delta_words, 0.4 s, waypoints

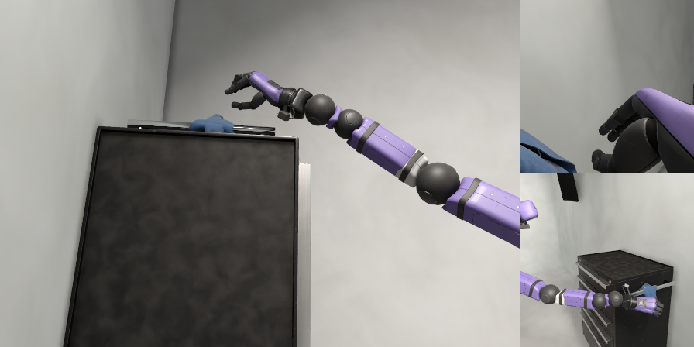R 3 1303 729, -79 61 -10, -39 -37 84, 21, tips 15 30 122, 21 65 123, 4 66 123, -13 65 119, -27 68 108. Camera 2152, 5 93 37, 100 -6 0

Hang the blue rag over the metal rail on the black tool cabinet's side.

R right 19 up 4 away 8 ccw 2 tipright 1 open 6t500496500i500505500m500504500r500505500l500505500
